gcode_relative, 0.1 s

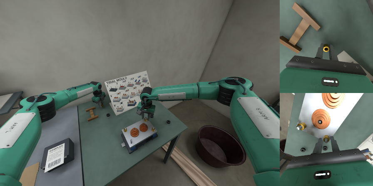R 574 -47 103, 0 0 -100, 34 94 0, 29. L 779 348 34, 0 1 -100, 90 -43 -1, 20. Base. Camera 146 -1 639, 80 -1 -59, -1 -100 0

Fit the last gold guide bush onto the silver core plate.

T1 G91 G1 X-0.1 Y-6.8 Z18.9
T2 G91 G1 X-22.6 Y-0.1 Z7.5 A-0.2 B0.0 C-3.3 S0.0
